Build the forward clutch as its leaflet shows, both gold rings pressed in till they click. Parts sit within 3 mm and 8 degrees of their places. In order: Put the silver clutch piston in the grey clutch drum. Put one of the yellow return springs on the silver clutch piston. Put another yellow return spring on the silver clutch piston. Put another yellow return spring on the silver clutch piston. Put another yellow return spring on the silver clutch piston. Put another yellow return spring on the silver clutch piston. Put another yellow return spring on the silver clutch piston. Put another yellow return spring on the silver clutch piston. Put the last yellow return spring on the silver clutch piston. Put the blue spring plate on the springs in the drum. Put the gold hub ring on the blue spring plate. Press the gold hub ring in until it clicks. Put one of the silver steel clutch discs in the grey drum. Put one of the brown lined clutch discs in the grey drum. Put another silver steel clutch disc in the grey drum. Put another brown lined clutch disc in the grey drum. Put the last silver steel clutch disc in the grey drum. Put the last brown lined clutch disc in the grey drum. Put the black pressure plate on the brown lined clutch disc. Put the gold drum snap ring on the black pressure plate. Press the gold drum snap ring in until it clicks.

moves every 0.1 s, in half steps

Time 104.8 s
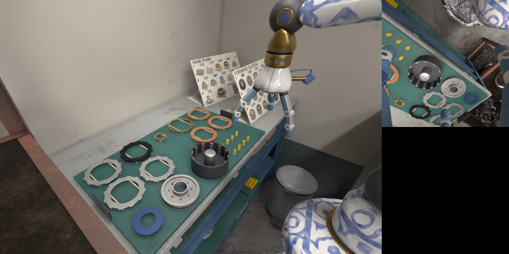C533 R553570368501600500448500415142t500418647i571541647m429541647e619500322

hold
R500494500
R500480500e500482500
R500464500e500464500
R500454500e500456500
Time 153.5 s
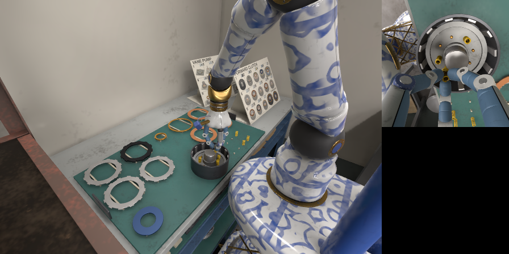C533 R523612387501600491488509599007t500488646i511506647m491505647e539492338

R473510453
R483522472
R491536487498500502500
R498540498
R500536500
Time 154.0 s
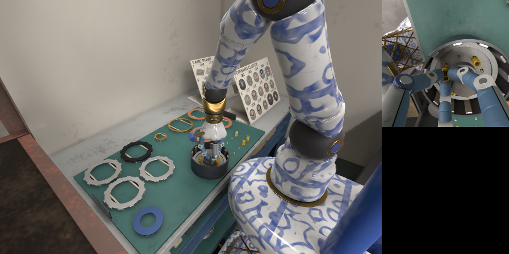C533 R519620382501599490488510599007t500488646i511506647m491505647e535495337

R500524500
hold
hold
hold
R502506502
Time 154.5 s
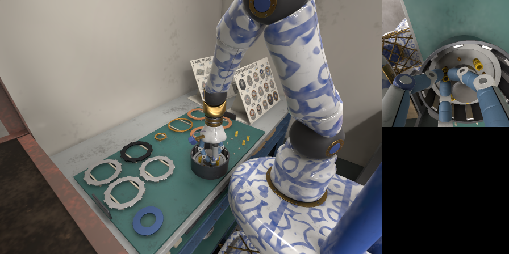C533 R519622381501599490488510599007t500488646i511506647m491505647e532496338

R502512502
R500512500i494496496
R500510500
R500506500
hold
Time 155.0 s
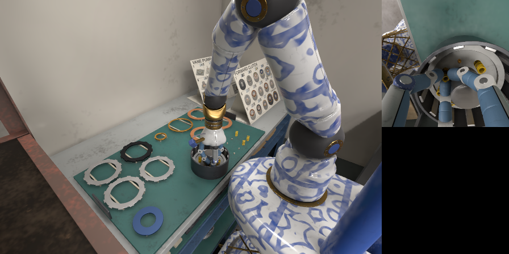C533 R520625382501599490488510599007t500488646i511506646m491506647e529497340

hold
Rt500503499i495497497m504499498
Rt500501499i498499499m501500499
Rt500499500i501500500m499500500
Rt500499500i501501500m499500500
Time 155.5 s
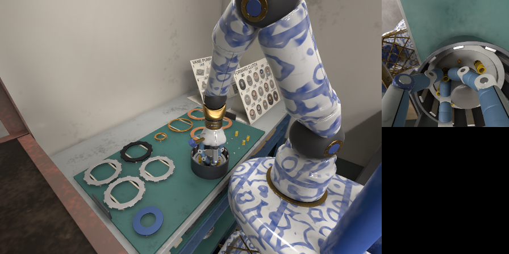C533 R520624382501599490488510599010t500487646i512506647m490506647e530497340

Rt500498500i502501500m499501500
Rm499501500
Rm499501500
Rm498501500
R500498500t500499500m498501500
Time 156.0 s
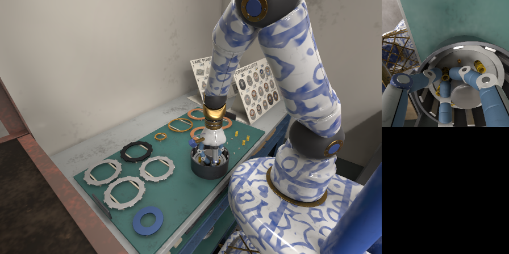C533 R519624382501599490488510599013t500486646i513507647m488507647e530497340

R500488500
R500476500
R502464502e528486483
R506458505
R517464514500502498500
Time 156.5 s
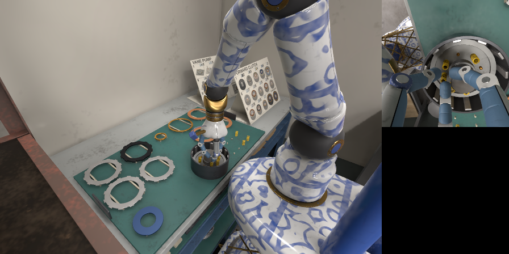C533 R520616382501599490488510599015t500485646i513507647m487508647e536494337

R527476527500504498500
R538490540502508500500
R549500550504510500500
R562508561506512499500
R569514570506512499500e479510550
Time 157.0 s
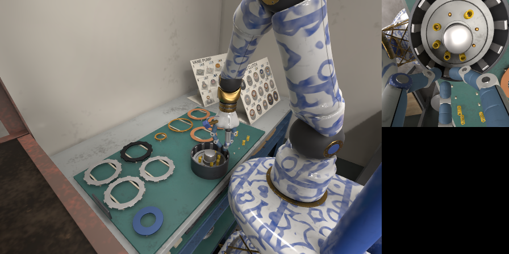C533 R534615396500600493497507600015t500485646i513507647m487508647e538492344

R571516572506514499500
R572518574506514499500
R572516574506514499500
R573516572506514499500
R566514563506512499500
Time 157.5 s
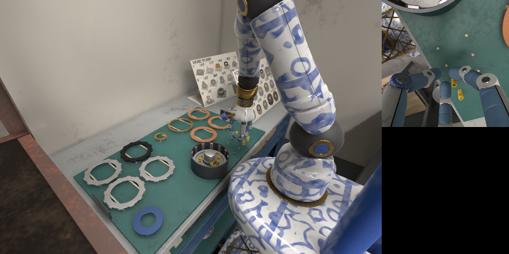C533 R553620415499600497510503599015t500485646i513507647m487508647e535497363

R556512554506510499500e496520558
R540510541504508498500
R523506525
R511502509502502500500
hold
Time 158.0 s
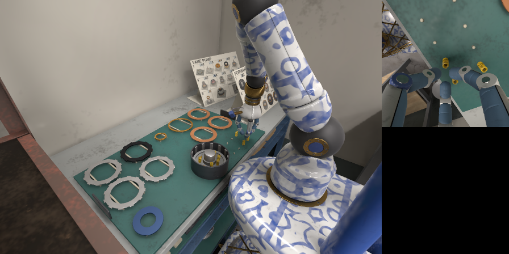C533 R561622423500600499515501599015t500485646i513507647m487508647e535500374

hold
hold
R498508500
R496520500
R496530500
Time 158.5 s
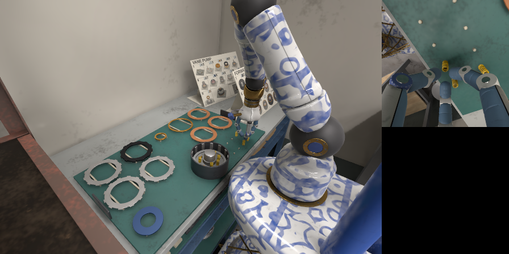C533 R560625423500600500515500599015t500485646i513507647m487508647e534501375

R498532500
R500528500
R500522498
R500512498
hold
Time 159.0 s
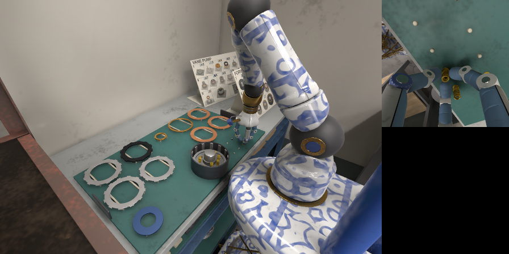C533 R560631423500600500515500599015t500485646i513507647m487508647e533504380

hold
Rt500502500i498499500m503498500
Rt500504500i496498500m505497500
Ri496498500
Rt500504501i495498500m505497500
Rt500502499i497499498m504498498
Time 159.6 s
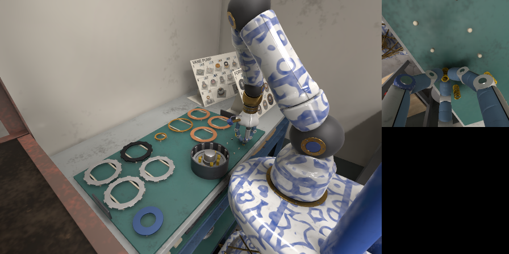C533 R560631423500600500515500599009t500488647i511506648m490506648e533504380

Rt500504497i494497496m506496495
R500498500m506496495
R500488500
R498474500
R490460497i496498498m505497498
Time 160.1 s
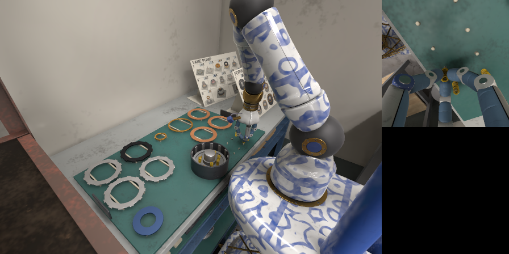C533 R560627423500600500515500599008t500488646i510506646m490506646e534502378

R483450490
R468456482502500500500e498478439
R453468473502500502500
R434474463502500502500
R420476455504500504500
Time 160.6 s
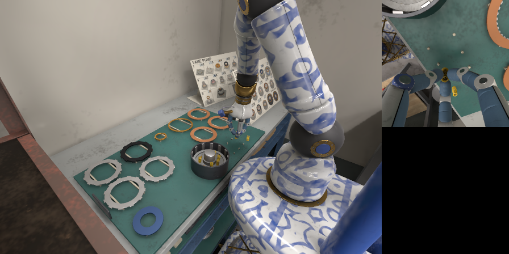C533 R547617416498600502515498599008t500488646i511506646m490506647e535496361

R413476448504500504500e509484420
R411476448504498504500e506488422
R407480446501498506500e506494428
R405484446501500506500e503498438
R415492453503500506500e499502450
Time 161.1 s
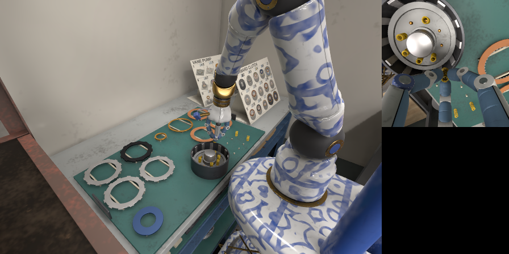C533 R522611402494600505515496599008t500488646i511506646m490506647e536494341

R428498458e496506461
R449508470502498504500e490508477
R464516480
R481530490
R494540497
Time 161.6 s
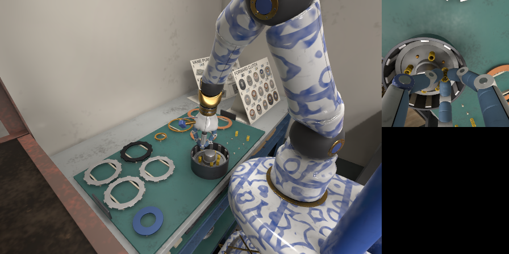C533 R511616396492599507514494599008t500488646i511506646m490506647e532496335

R500538500
R502530500
R502516500
hold
Rt500503499i496497498m506496497
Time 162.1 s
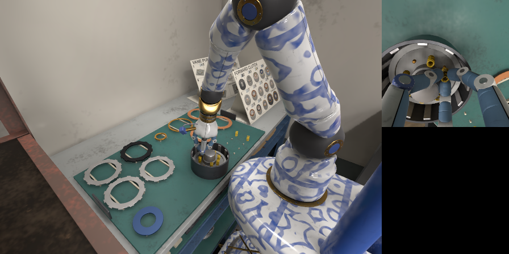C533 R512622396492599507514495599008t500488646i511506646m490506647e528498339

hold
R500500500
R500506500
R500512500
R500512500
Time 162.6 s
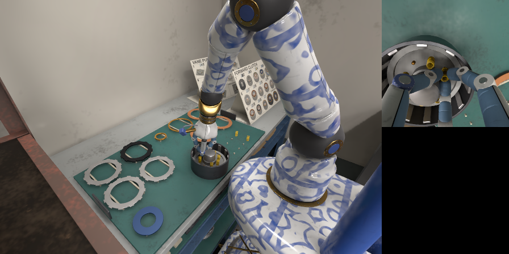C533 R511623396492599507514495599008t500487646i511505646m491505647e527499340

R500510500
hold
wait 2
Rt500502499i498499499m503498498
Rt500501500i500501500m501500500
Rt500499500i501501500m499501500
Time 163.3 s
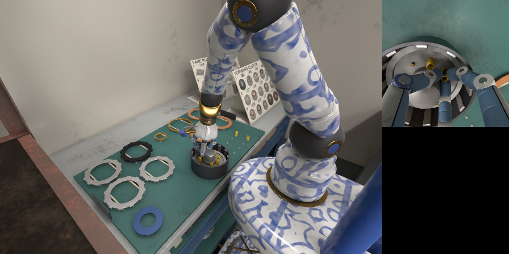C533 R512624396492599507514495599008t500487647i511505646m490505647e527499340

Rt500498500i502501500m499501500
R500502502m498501500
Rt500499500
Rt500499500i503502501
Ri504503501
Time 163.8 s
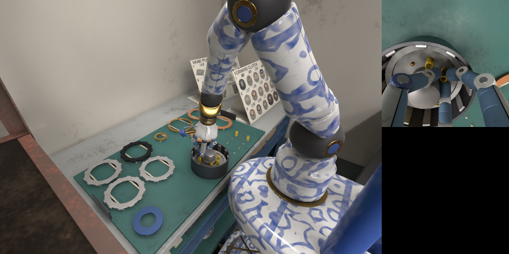C533 R512624396492599507514494599011t500485647i511504645m488507647e527499341

R500494500i504504501
R500482500i505504502
R502468502
R504456502t500501500i501501501m499501500
R511460511500502500500i499500500
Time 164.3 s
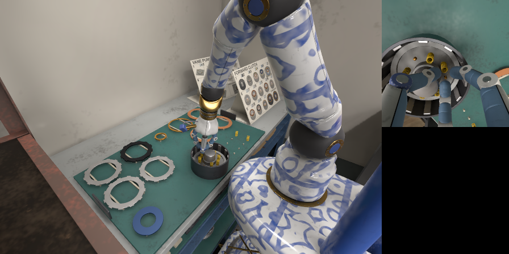C533 R512618396492599507514495599016t500484647i515508647m487507647e531496338

R522474522498508500500
R536488540498514498500e492504515
R551498554496518496500m500500499
R562506563496520496500
R571512572496524498500
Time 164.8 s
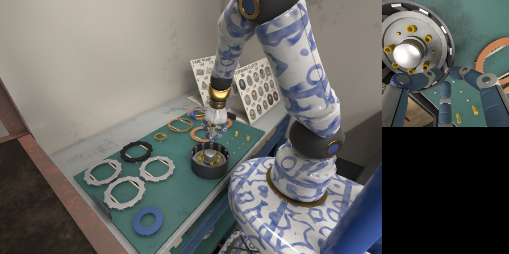C533 R523615408494600505527497596015t500485647i514507647m487507646e530497345

R574514576496526498500
R576516579496526496500e470532577
R576516579496526496500e471538579
R574516576496526496500
R571514572496526496500
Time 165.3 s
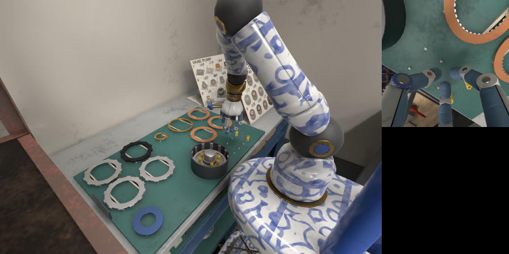C533 R544619428498600501550500587015t500485647i514507647m487507646e524505368

R565514567498524498500
R553512554500518498500
R535506534500512498500
R516502518
hold
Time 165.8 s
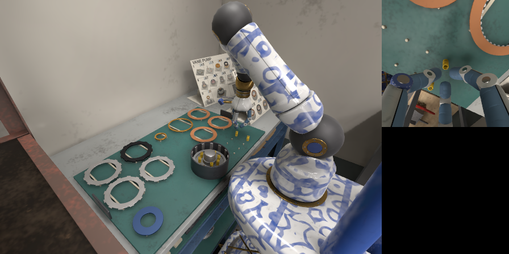C533 R556622441500600500562500578015t500485647i514507647m487507646e525512382

R502500500
hold
hold
R498508500
R498516500
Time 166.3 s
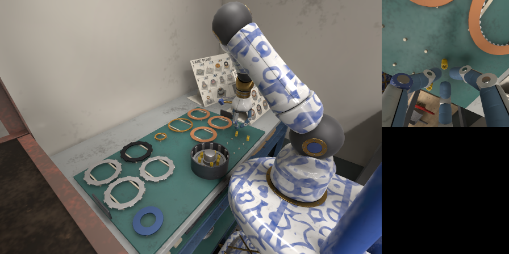C533 R556622441500600500562500578015t500485647i514507647m487507646e525512382

R498528498e489518513
R498538498
R498534500
R502522500500502500500
hold
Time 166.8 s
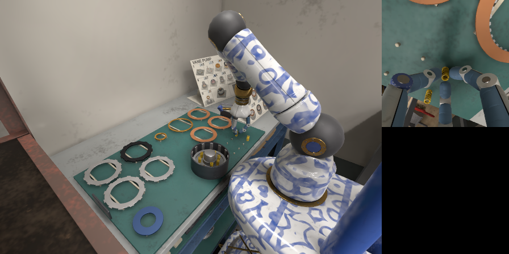C533 R556630440500600500563500578015t500485647i514507647m487507646e523516386

R500502500500500500500
hold
hold
Rt500503500i497499500m502499500
Rt500505500i495498500m504498500
Rt500505500
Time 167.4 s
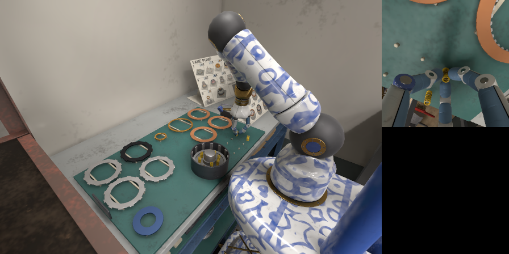C533 R556631440500600500563500578010t500488647i512507647m489507647e523517386

Rt500505500i495497500m504498500
Rt500502499i496498498m503498499
Rt500504497i493496495m505497496
R500498500m505497496
R500488500i494497497
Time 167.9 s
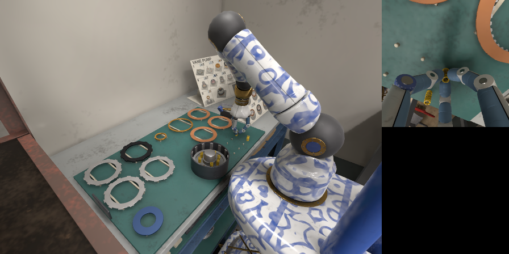C533 R556630440500600500563500578008t500489646i510506646m489506646e523516386

R498472498m505498498
R493458491
R488452483
R477458467498500500500
R465472452498500502500
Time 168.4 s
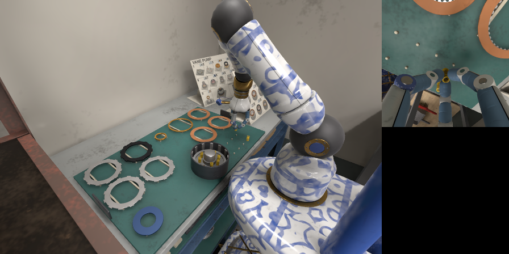C533 R552620435500600500563500578008t500489646i511506647m489506646e524510377

R453478437496500502500e493474433
R444478424496498502500e492476421
R437478417496498504500e500472411
R435480414496500504500
R435480413494500503500
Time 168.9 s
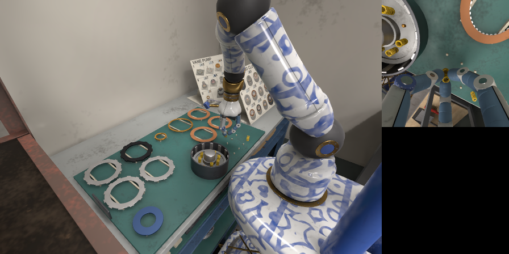C533 R535614413497600497562504578008t500489646i511506647m489506646e524502355

R433482410494500503500
R435488411496500504500e517488415
R435492413496500504500
R438496419496500504500
R447500428496500504500
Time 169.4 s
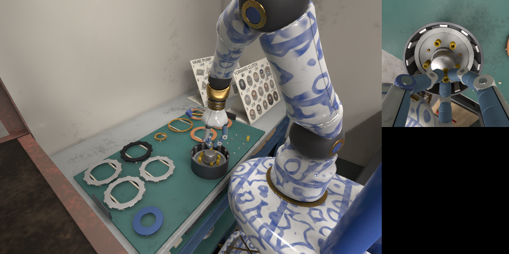C533 R518611390495600494562508578008t500489646i511506647m489506646e529498332

R459506447496498504500
R474514465i494496497
R486528482
R495540493e471518511
R498540500
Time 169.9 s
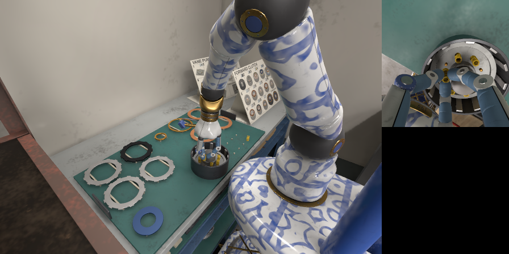C533 R513619383494599492561510578008t500489646i511506647m489506646e527500329

R500530500
R502516500
hold
hold
hold
R500504500
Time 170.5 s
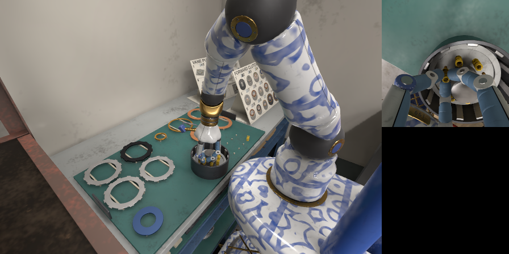C533 R513622383493599492561510578008t500489646i511506647m489506646e525502331

R500510500
R500512500
R500512500
hold
hold
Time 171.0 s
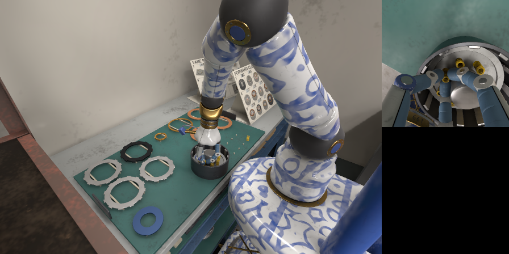C533 R513624383493599492561510578008t500489646i511506647m490506646e523503332

hold
Rt500502499i495497497m504499498
Rt500501499i498499499m501499499
Rt500499500i501500500m499500500
Rt500499500i501501500m499501500
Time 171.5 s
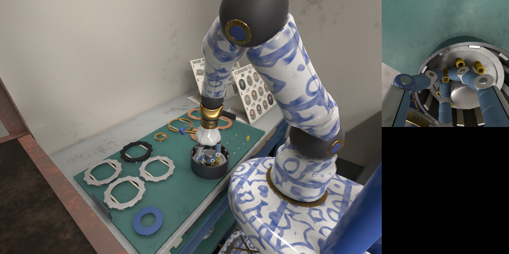C533 R513624383493599492561510578010t500488646i512506647m489506646e523503332

Rt500498500i502501500m498501500
Rt500498500i502501500m498501500
hold
Rt500499500
R500498500t500499500
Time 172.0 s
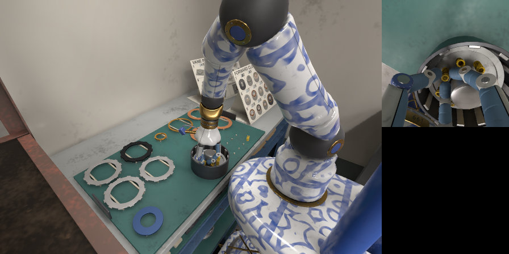C533 R513624383493599492561510578014t500486646i514507647m487507646e523503332

R500488500
R500476500
R502462502
R506456505
R517464514500502498500
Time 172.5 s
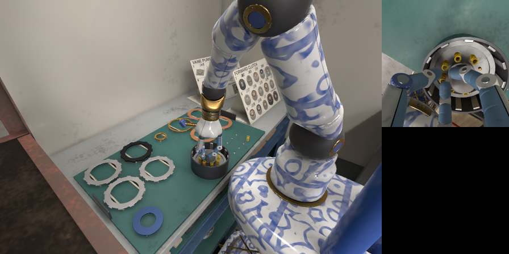C533 R514616384493599492561510578015t500485646i514508647m487507646e529499330

R529478527500504498500
R542492539500506498500e495498524
R557500550502508496500
R568506562504510496500
R575510568504510496500
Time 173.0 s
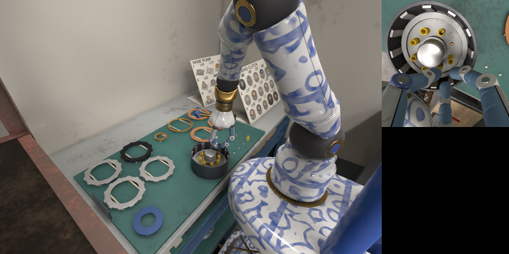C533 R529615397494600494567508574015t500485646i514508647m487507646e529498338

R581512571502510496500
R581514569502510496500e482514576
R579514569505512494500
R577514569505512494500
R577514569504510496500
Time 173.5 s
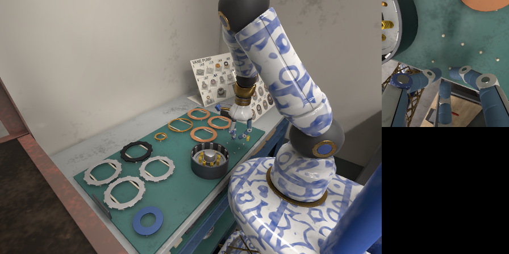C533 R550619416497600497575504566015t500485646i514508647m487507646e526502360

R579514569504510496500
R572512562504510496500
R561510553504508496500e503526563
R544506539502506496500e501522544
R525504525502504498500e503512525
